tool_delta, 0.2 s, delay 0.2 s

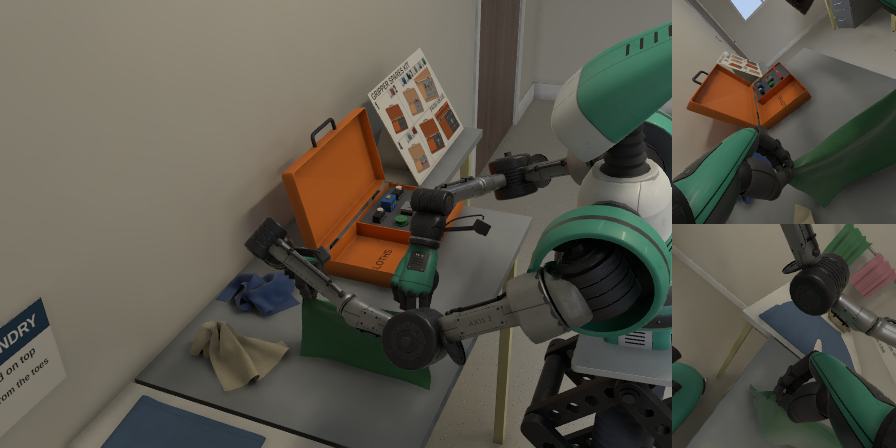R 108 903 1146, 0 100 0, -40 0 -92, 0, tips 16 46 122, 22 54 125, 4 49 123, -10 43 56, -22 42 51. L -115 905 1243, 0 100 1, -41 0 -91, 0, tips 17 -44 122, 23 -56 125, 6 -51 123, -10 -43 56, -22 -42 51. Base. Camera 1838, -3 51 86, 100 6 0

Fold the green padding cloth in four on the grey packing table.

R501500473500500500500t505530482i497482491m501488493r500500500l500500500 L500500474500500500501t504469483i497518492m498513493r500500500l500500500 B500500500
